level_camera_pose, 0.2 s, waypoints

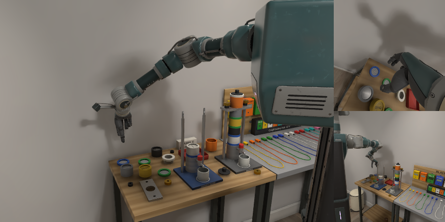R -207 438 1064, 8 100 -2, -27 4 96, 73, tips 15 3 124, 24 91 125, 6 91 125, -10 41 66, -21 39 60. Base. Camera 595, 0 29 96, 100 1 0
R448610516508600498473504596073t500500500i500500500m500500500r500500500l500500500 B500500500

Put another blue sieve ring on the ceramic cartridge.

R449612517511599503450503587073r500500499l499500500
